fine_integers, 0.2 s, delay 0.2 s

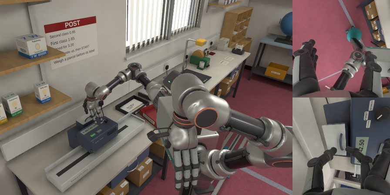R 514 -512 1133, 16 -20 -97, -60 76 -26, 22, tips 0 -21 145, 23 102 129, 0 19 146, -23 99 133. L 266 404 1584, 0 0 -100, 0 -100 0, 126, tips 0 76 145, 23 -74 147, 0 -74 147, -23 -74 147. Base. Camera 491 822 2079, -24 -82 -52, -97 24 6
51435,-51155,113268,-9931,28699,-3753,2213,0,-2107,14491,2303,10243,12904,0,1876,14648,-2303,9852,13278,26611,40434,158370,31416,5,7,12610,0,7573,14486,2303,-7407,14654,0,-7407,14654,-2303,-7406,14654,0,0,0

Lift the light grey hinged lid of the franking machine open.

52020,-51738,110453,-10000,28542,-3835,2189,0,-2119,14470,2303,10249,12897,0,1863,14639,-2303,10252,12894,26613,40440,158367,31411,0,10,12610,0,7573,14486,2303,-7407,14654,0,-7407,14654,-2303,-7406,14654,7,5,0
